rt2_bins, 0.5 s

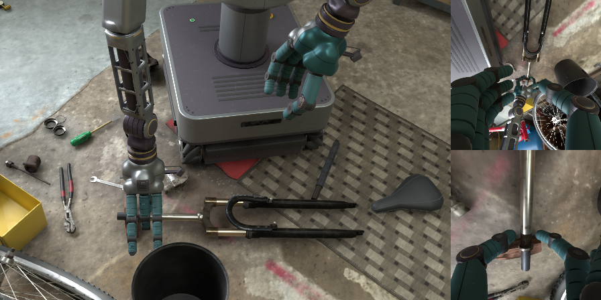R 505 -405 53, 25 -3 -97, 96 -10 25, 45, tips 0 -38 232, 37 163 208, 0 36 235, -37 163 208. L 500 -14 513, 0 -29 -96, 100 -6 2, 59, tips 0 45 232, 37 -41 234, 0 -42 235, -37 -41 234. Camera 1372 -420 1402, -62 18 -76, 20 98 7

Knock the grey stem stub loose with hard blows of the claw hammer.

0 122 129 151 127 126 128 197 128 128 128 128 129 127 128 128 128 128 128 128 128 128 128 128 128 128 181 128 128 128 128 128 128 128 128 128 128 128 128
